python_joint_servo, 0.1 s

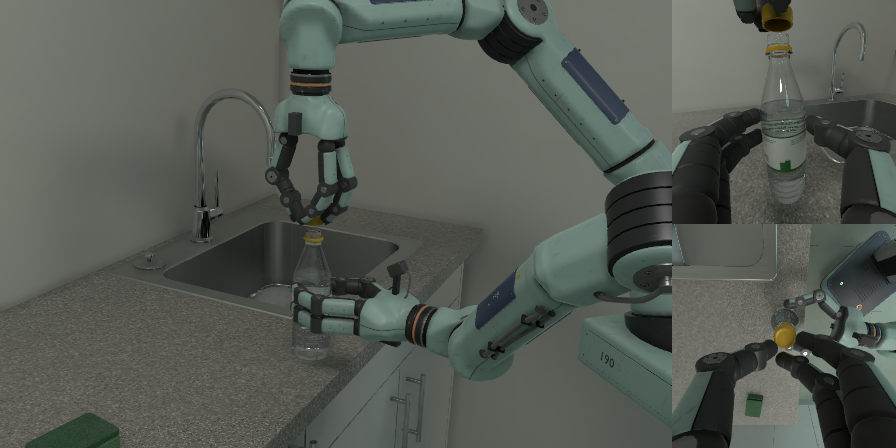R joints 19 30 28 71 -66 103 -154, 639 -348 247, 0 0 -100, -67 74 0, 9, tips 0 -20 176, 15 24 178, -15 -1 176. L joints -16 73 25 101 -5 -66 76, 622 -348 111, 58 -81 0, -81 -58 0, 53, tips 0 38 176, 15 -38 178, -15 -38 178. Torso joints 536. Camera 952 656 559, -32 -90 -30, -94 33 3
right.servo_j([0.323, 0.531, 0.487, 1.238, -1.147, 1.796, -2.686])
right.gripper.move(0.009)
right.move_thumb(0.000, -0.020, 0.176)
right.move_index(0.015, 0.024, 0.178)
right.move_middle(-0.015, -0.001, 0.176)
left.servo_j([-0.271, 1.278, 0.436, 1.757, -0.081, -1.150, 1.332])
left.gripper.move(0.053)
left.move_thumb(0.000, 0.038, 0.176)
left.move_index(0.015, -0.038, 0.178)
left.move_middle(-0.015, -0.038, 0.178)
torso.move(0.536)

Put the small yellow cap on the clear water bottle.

right.servo_j([0.329, 0.531, 0.491, 1.258, -1.139, 1.773, -2.667])
right.gripper.move(0.001)
right.move_thumb(0.000, -0.015, 0.174)
right.move_index(0.015, 0.016, 0.176)
right.move_middle(-0.015, 0.000, 0.175)
left.servo_j([-0.271, 1.278, 0.436, 1.759, -0.080, -1.151, 1.332])
left.gripper.move(0.038)
left.move_thumb(0.000, 0.022, 0.172)
left.move_index(0.015, -0.025, 0.175)
left.move_middle(-0.015, -0.025, 0.175)
